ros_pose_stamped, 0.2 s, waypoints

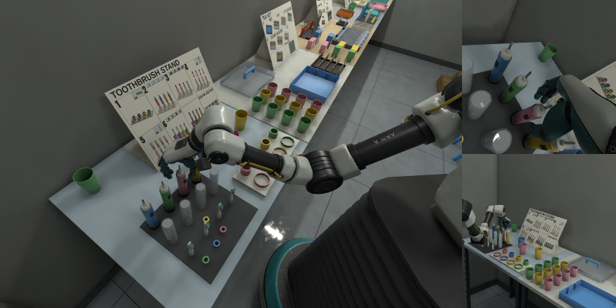R 635 -267 112, 0 1 -100, 99 -16 0, 45, tips 15 17 124, 24 77 125, 6 77 125, -10 40 66, -22 39 60. Base. Camera 566 109 643, -13 -64 -76, -99 11 8
pose: {position: {x: 0.6347, y: -0.2669, z: 0.1116}, orientation: {x: -0.763, y: -0.646, z: -0.002, w: 0.002}}
gripper: {position: 0.0451}
thumb: {thumb_x: 0.0152, thumb_y: 0.0168, thumb_z: 0.1241}
index: {index_x: 0.0236, index_y: 0.0768, index_z: 0.1254}
middle: {middle_x: 0.0058, middle_y: 0.0769, middle_z: 0.1249}
ring: {ring_x: -0.0099, ring_y: 0.0404, ring_z: 0.0663}
little: {little_x: -0.0215, little_y: 0.0391, little_z: 0.0597}
base: {forward: 0.0000, left: 0.0000, turn_left: 0.000}

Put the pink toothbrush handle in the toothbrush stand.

pose: {position: {x: 0.6344, y: -0.2667, z: 0.1072}, orientation: {x: -0.763, y: -0.646, z: -0.003, w: 0.001}}
gripper: {position: 0.0455}
thumb: {thumb_x: 0.0154, thumb_y: 0.0165, thumb_z: 0.1242}
index: {index_x: 0.0236, index_y: 0.0770, index_z: 0.1254}
middle: {middle_x: 0.0058, middle_y: 0.0771, middle_z: 0.1249}
ring: {ring_x: -0.0099, ring_y: 0.0406, ring_z: 0.0666}
little: {little_x: -0.0210, little_y: 0.0392, little_z: 0.0600}
base: {forward: 0.0000, left: 0.0002, turn_left: 0.000}
